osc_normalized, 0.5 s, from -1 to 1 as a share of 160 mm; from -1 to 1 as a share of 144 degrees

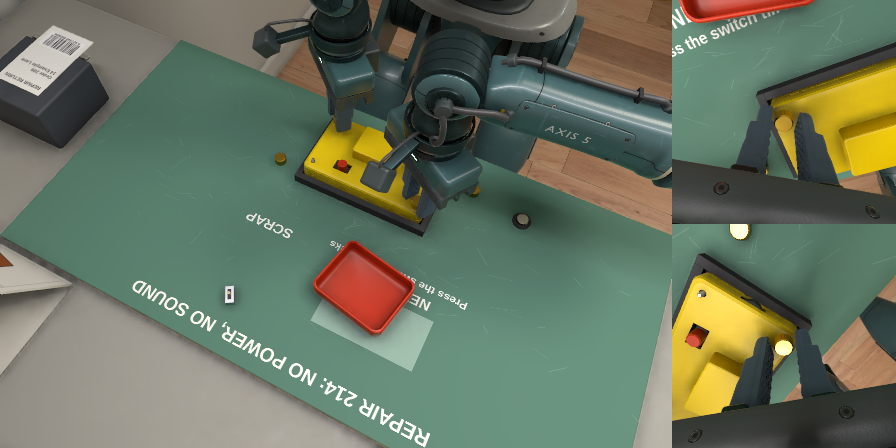R 332 -78 61, 0 0 -100, -69 -72 -1, 21. L 407 70 62, 0 0 -100, -55 -84 0, 21. Base. Camera 756 134 617, -43 -22 -88, -46 89 0

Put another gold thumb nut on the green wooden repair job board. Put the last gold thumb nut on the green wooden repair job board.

[0.000, 0.005, -0.001, -0.001, 0.000, -0.449, 0.62, 0.000, 0.003, 0.000, -0.001, 0.000, -0.447, 0.62, 0.000, 0.000, 0.000]
